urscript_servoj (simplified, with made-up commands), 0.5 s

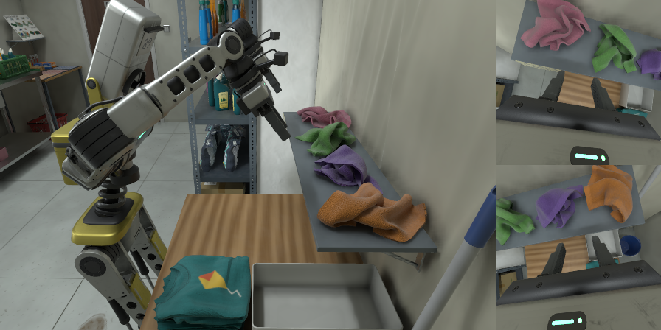R joints 136 46 -102 90 -82 86 41, 519 -239 1301, 58 2 -81, 4 -100 0, 51. L joints 122 33 -81 86 -93 97 52, 527 156 1304, 58 0 -82, 0 -100 0, 51. Torso joints 444. Base. Camera 462 -931 1559, -3 89 -45, 100 3 -1
right: servoj([2.3766, 0.8057, -1.7718, 1.5647, -1.4267, 1.4940, 0.7109])
right: rq_move(136)
left: servoj([2.1265, 0.5777, -1.4152, 1.4931, -1.6302, 1.6901, 0.9109])
left: rq_move(137)
set_torso([0.444])
set_base([0.000, 0.000, 0.0000])

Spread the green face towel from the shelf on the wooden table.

right: servoj([2.3385, 1.0524, -1.7096, 1.9438, -1.3929, 1.3769, 0.6247])
right: rq_move(127)
left: servoj([2.0833, 0.5322, -1.4278, 1.4862, -1.6725, 1.6201, 0.9181])
left: rq_move(143)
set_base([0.000, 0.000, 0.0004])
